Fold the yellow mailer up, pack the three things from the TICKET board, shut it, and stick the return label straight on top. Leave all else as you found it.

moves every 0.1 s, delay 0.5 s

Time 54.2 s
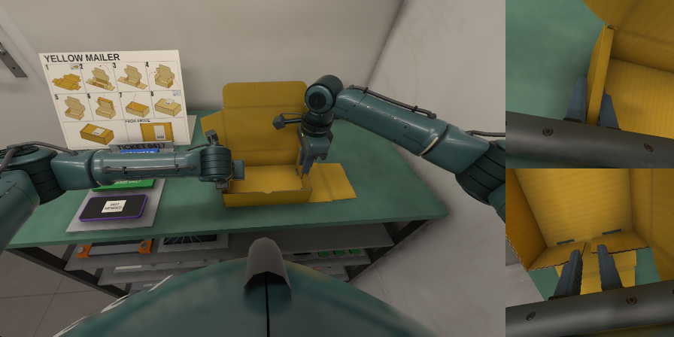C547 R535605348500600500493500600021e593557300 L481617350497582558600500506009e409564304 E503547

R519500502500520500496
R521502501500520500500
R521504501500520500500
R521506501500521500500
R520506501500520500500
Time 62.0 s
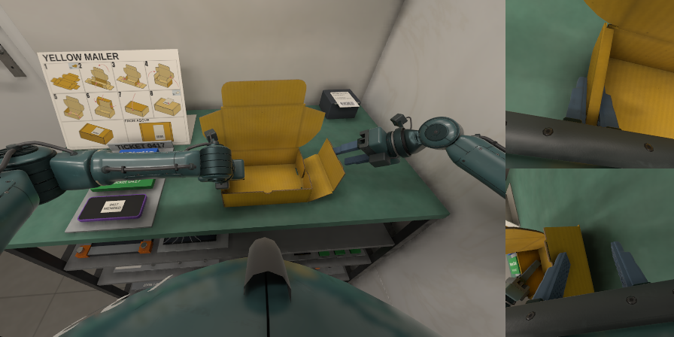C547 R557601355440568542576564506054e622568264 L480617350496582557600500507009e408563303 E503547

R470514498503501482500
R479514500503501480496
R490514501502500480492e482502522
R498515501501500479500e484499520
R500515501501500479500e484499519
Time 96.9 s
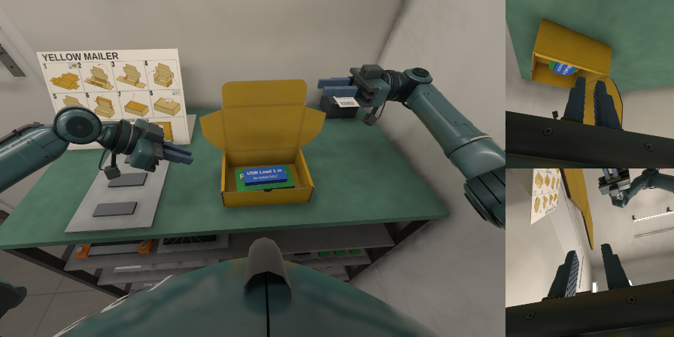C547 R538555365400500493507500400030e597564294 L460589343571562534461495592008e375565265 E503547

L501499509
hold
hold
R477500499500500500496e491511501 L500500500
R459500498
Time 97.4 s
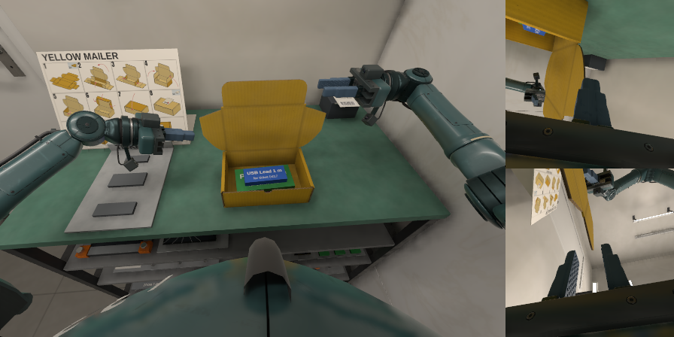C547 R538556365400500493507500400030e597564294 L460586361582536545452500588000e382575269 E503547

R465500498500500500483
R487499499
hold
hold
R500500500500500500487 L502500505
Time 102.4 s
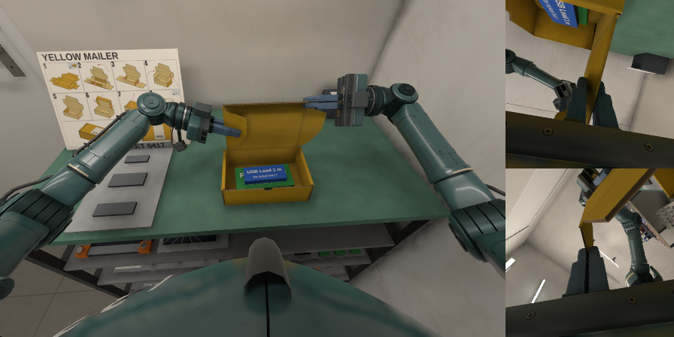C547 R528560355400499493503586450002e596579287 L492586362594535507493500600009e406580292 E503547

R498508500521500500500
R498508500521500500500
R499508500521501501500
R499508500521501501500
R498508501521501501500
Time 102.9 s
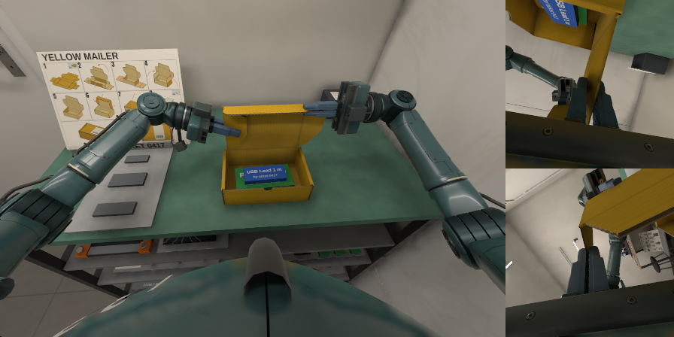C547 R528564354400499492500599484002e594582285 L492586362594535507493500600009e406580292 E503547

R498508502521501501500
R498508503521500501500
R498508503521501501500e497501501
R498507503521501501500
R499507504521501500500
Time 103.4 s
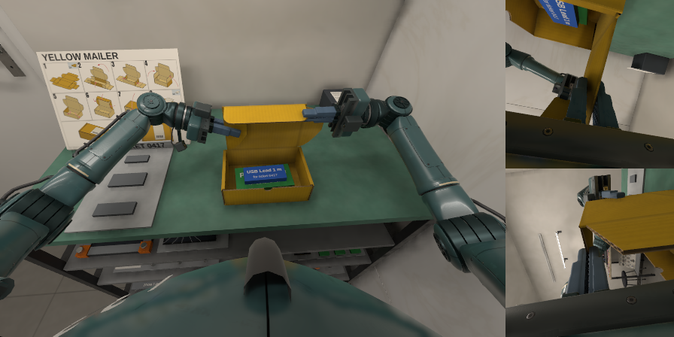C547 R528568354400499492498598520002e591585285 L492586362594535507493500600009e406580292 E503547

R499507505521501501500
R499507505521501501500
R498506505521501501500
R498506506520501501500
R498506506520501501500
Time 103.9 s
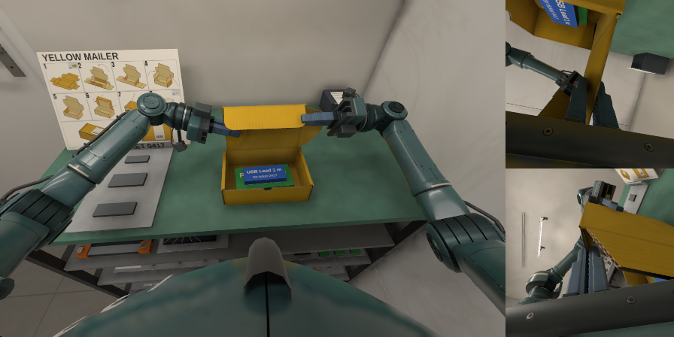C547 R528571355400500492495584554002e589586285 L492586362594535507493500600009e406580291 E503547

R499505506519501501500
R499504505513501500500
hold
R499501501
hold
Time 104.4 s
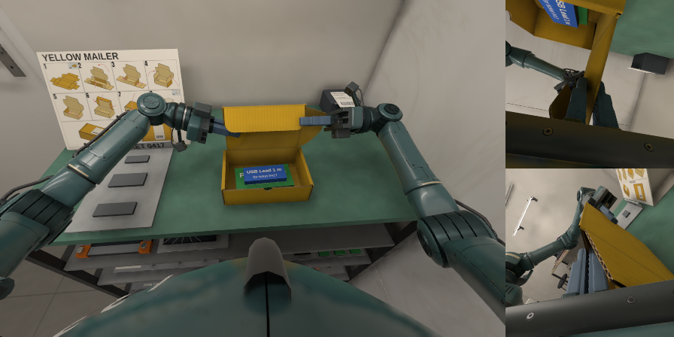C547 R527574358400500492493560580002e586586287 L492586362594534507493500600009e406580292 E503547

R500501500500500500510
R506501501500500500508
R514501501
R529501503501501499500
R539501504502502498500
R536501504506504495500 L500500500500500500497
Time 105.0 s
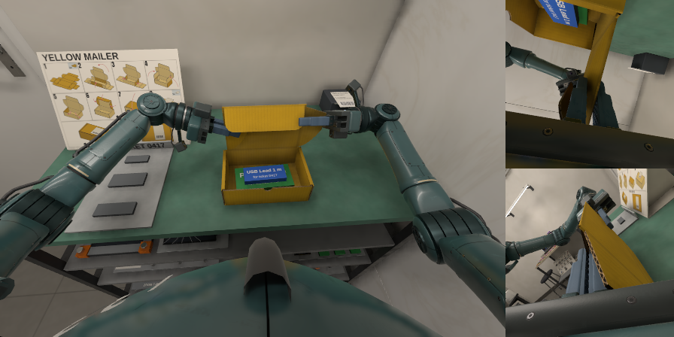C547 R527575359400500492493550586002e585585288 L492586362594534507493500600009e406580291 E503547

R528502503510507491500
R523502504512509488503
R522503505513509488497e522498487
R520505506513509488500
R516508506513509489492
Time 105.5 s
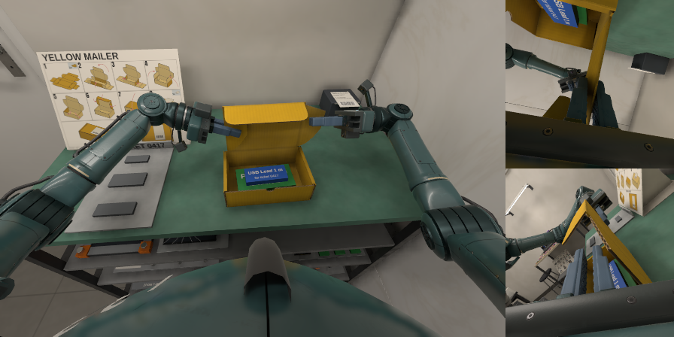C547 R540575360400502494496549587010e590582288 L492586361594534507493500600008e406580291 E503547

R510510508512509489500
R506513510512509489500
R501516511512509488500
R498517511512508489500
R498511507508505493500
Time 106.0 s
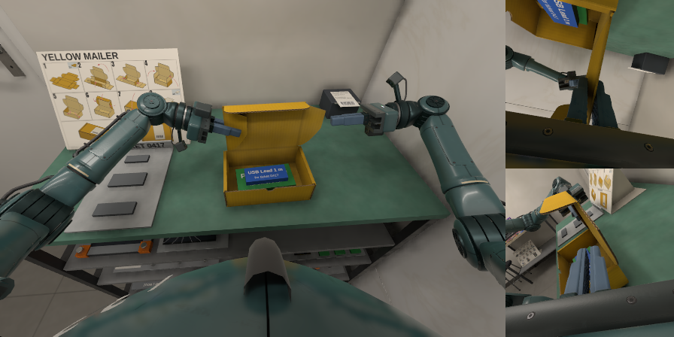C547 R551577363403521512518527595000e600581281 L492586362594534507493500600008e406580292 E503547

hold
hold
hold
R494501512499498500500
R488501523500497500500
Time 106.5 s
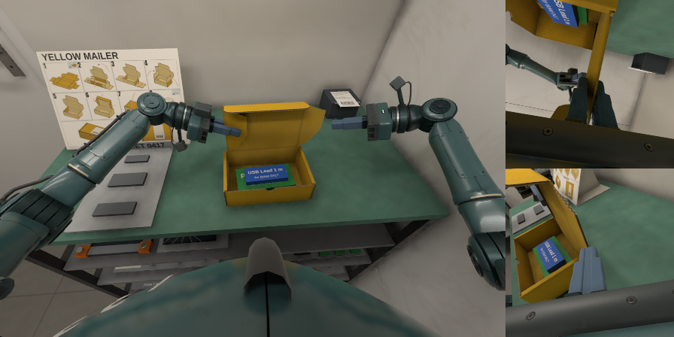C547 R553584368412534532535501594000e602584277 L492586362594534507493500600008e406580292 E503547

R481500518500497500500
R480500504500499500513
R486500493
R494500487500500500526
R498500485500496500500
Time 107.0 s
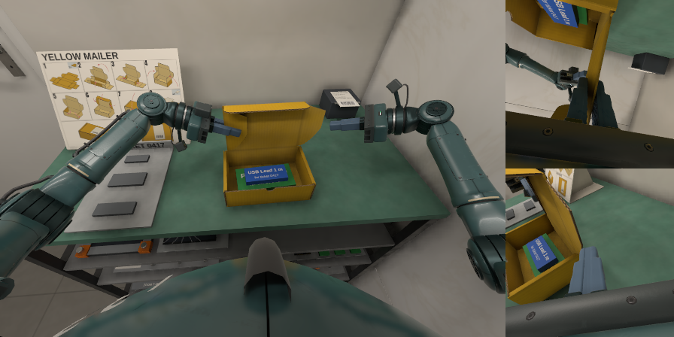C547 R551585371412534532534500594000e598582282 L492586362594534507493500600008e405580292 E503547

R494500484500490500521
R488500486500487500500
R484500488500485500518
R479500492500485500500
R476500494499485500500
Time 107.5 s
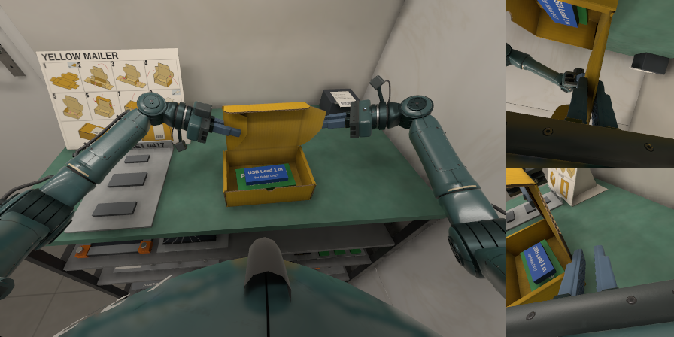C547 R545585371411534530532500595022e597584281 L492586361594534506493500600008e406580292 E503547

R475501492499486500500
R475501490500487501490
R476500493500490501500
R477500500500492500476
R478500505
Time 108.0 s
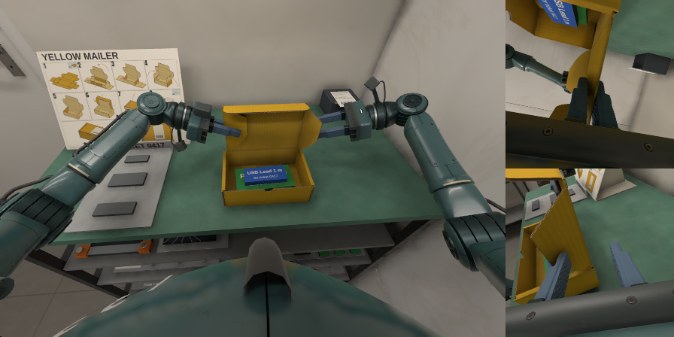C547 R538585365407535509509500600052e592581287 L492586361594534506494500600008e406579292 E503547

R481500506500499500483
R488500504500500500500
R494500502500500500489
R497500503
R497500502
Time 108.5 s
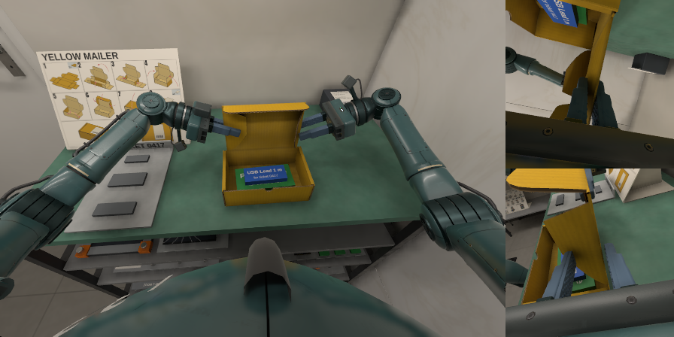C547 R526585362407534490490500599029e584578294 L492586362594534506493500600008e406579292 E503547

hold
hold
hold
L490498499500499500512
L478496498500499500527
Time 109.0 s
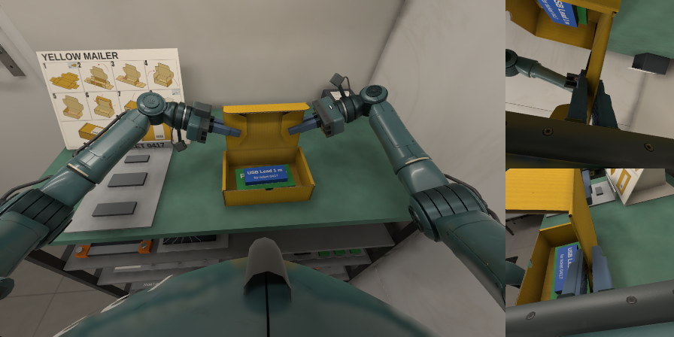C547 R522585364407534490490501599008e581577295 L492586361594534506493500600008e405579292 E503547

L468494498
L469494497500500500532
L473492497
L478490497498500499521e487491495
L486490498493499496500
L493490499488498493509
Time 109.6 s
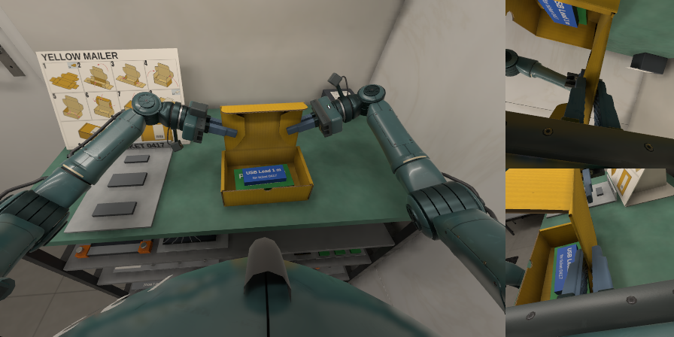C547 R522585364407534490489501599008e581577295 L486585361594534507492500600021e401579289 E503547

L498489500485497491500
L500488500484497491507
L502487499484497491500
L502486499484496491506
L503485499484496491500
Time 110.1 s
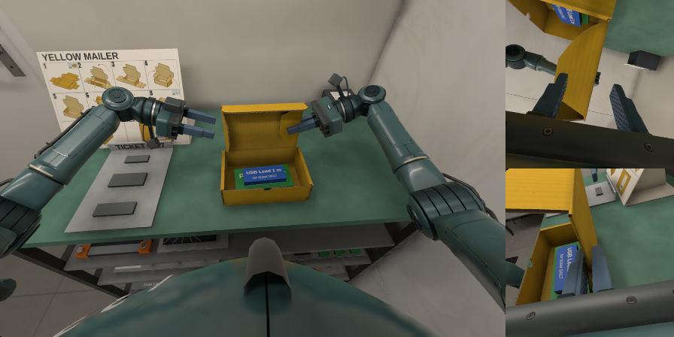C547 R522585364407534490490500599008e581577295 L475581360595531506492506599059e396576286 E503547

L503486500484497491507
L503486500484497491500
L503486500485497491506
L503485499485497492500
L505486499485497492500
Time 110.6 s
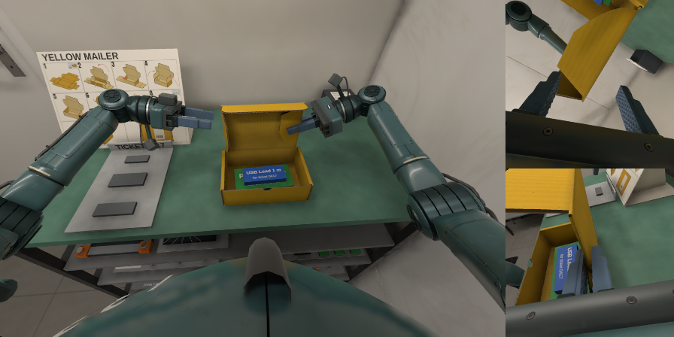C547 R522585364407534490490500599008e581577295 L475574359598517505489536593074e397577286 E503547

L517492501490498495500
L530497502
L534500502
L529501500501500500485
L517504498503500500500
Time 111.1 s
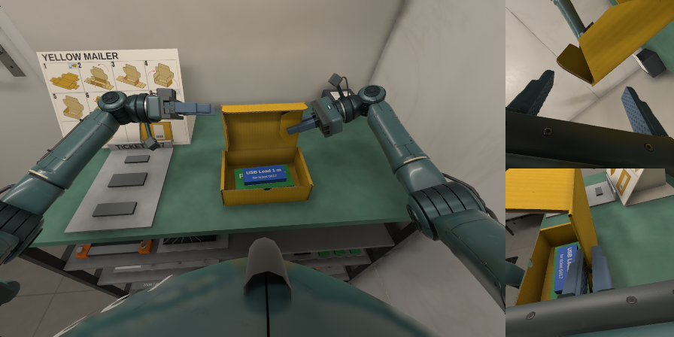C547 R522585364407534490490500599008e581577295 L476566359600503508492562578088e396579285 E503547

L507506496506500500474
L500507499505499500500
L499506502503499500478
L499505505502500501500
L500505505502500501481
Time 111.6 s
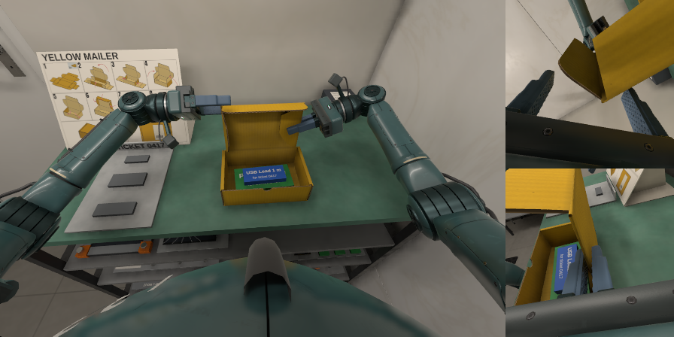C547 R522585364407534490490500599008e581577295 L490565360600500508494566575080e403581288 E503547

L500506505
L499506505
hold
L499504502500500500500
hold
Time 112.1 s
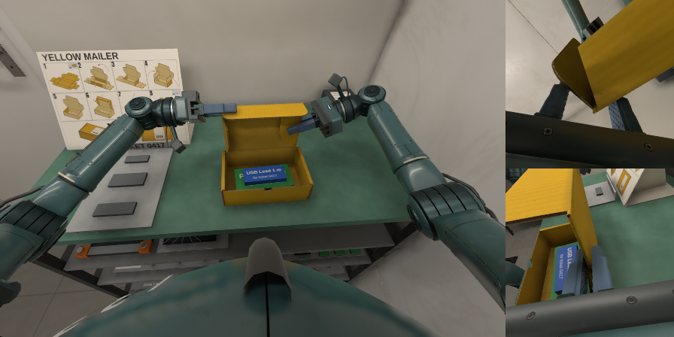C547 R522585364407534490489500599008e581577295 L491568360600500509493561579041e404582288 E503547

hold
hold
R500500497504500500500 L499503492508500501500
R500501495509500501500 L499505483516501502500
R500502494511500501500 L500507477520501502500
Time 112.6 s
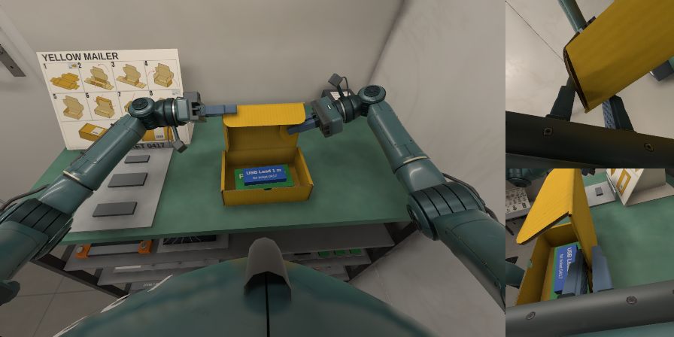C547 R522585364407534490489500599008e581577295 L490570362600500509493560580032e405583289 E503547

R500502494511500501500 L501508477520501502500
R501502492513500501500e512512485 L501510477519501502500
R501503491517501501500 L501512478519501502500
R501503490519501501500 L501514478519501502500e493509483
R503504490519501502511 L501516479519501503500
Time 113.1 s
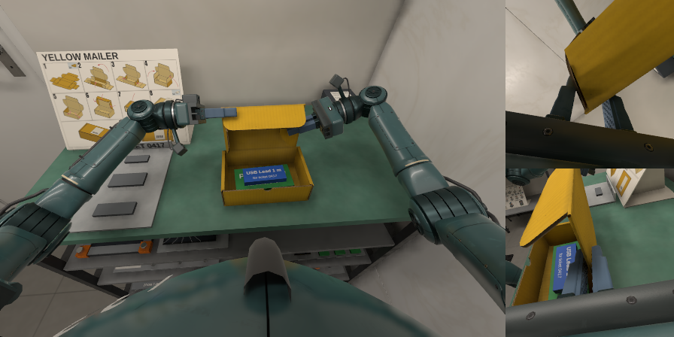C547 R522585363406534493489492599008e583580293 L490570358600500509493548587032e403585285 E503547

R512503491518500502500 L501517481519501503500
R524504492518500501500 L501519482519501503500
R538505494519500501500 L501520483519500502500
R545506496518501501500 L500521484519500502500
R542503503514505497500 L500521486519501503500
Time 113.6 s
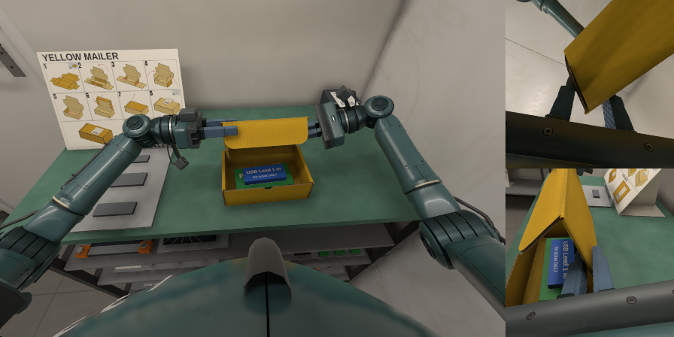C547 R522587358406533503490464593009e589588284 L491573347600499509491515598032e400590277 E503547

R533500512509510493500 L500521488519501503500
R526502526507513491503 L501521489519501502500
R523509535506514491500 L501520490517500502500
R521514541507515491500 L501518492516500502500
R519515541507515491500 L500517494515500502500
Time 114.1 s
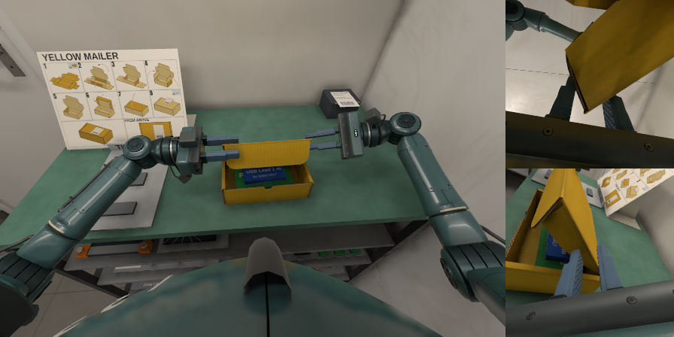C547 R539589355405528514492435576020e597591273 L492581338600499509491480598032e400596268 E503547

R519514539507515490500 L500516495514500501500
R520510535507516490500 L500514496510500501513
R521508531507516490503 L501510494499500500500
R522505528507515491500 L501506493488500500500
R523503526508515491500 L501506493482501499500
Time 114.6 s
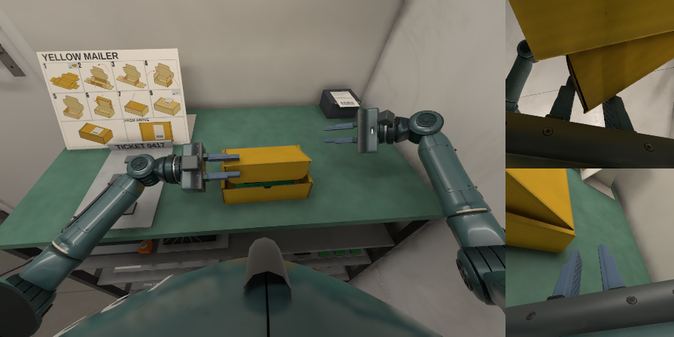C547 R552592371417538540499426568023e598589275 L492591332600500509492451587032e403601261 E503547

R525502524508515490500e503497500 L500506495480501499500
R526501523507515490500 L500507497480500499500
R528499522507515491500 L500507498480500499500
R527497519507515491500 L500506499480500499500
R528495517507515490503 L500504501481500499500
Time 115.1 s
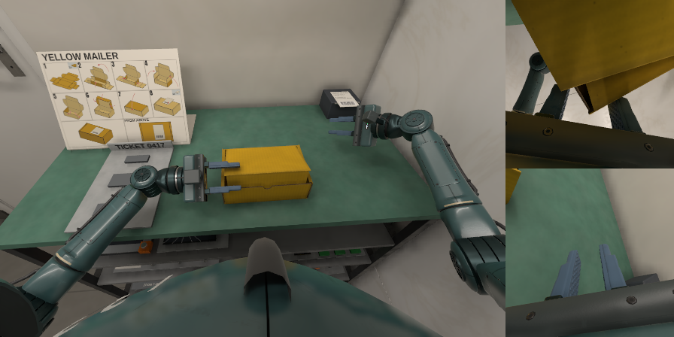C547 R562597387438544565503418558026e597588277 L493596329600500509492450586045e403602258 E503547

R529494516507515490500 L500503501483500499500
R529495516507515491500 L500504501486500499500
R526498517507514491500 L500504501492500499500
R521502520506513492500 L500504500
R514509523504508495500 L500505500
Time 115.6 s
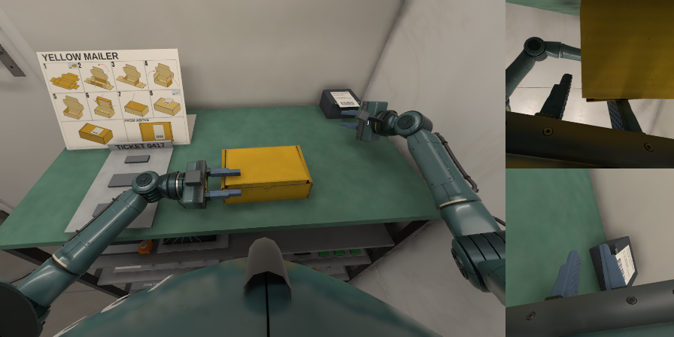C547 R576596399466542584502411546026e598587278 L493599328600500508492484598045e401601258 E503547

R507514525
R503511517
hold
hold
hold
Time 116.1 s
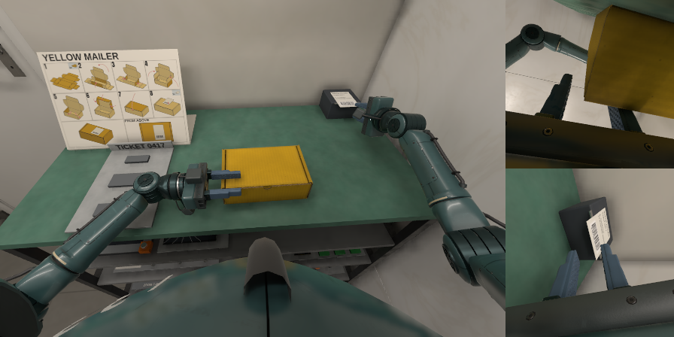C547 R589595408493535593498406535029e592586283 L493600329600500508492500600045e401600258 E503547

R498502511 L498493503499500502489
R497504522500500500497 L497482507498500504482
R496502526 L498478513499500509500
R499500521500500500484 L501485516499500515487
R500499512 L504491522499499518500
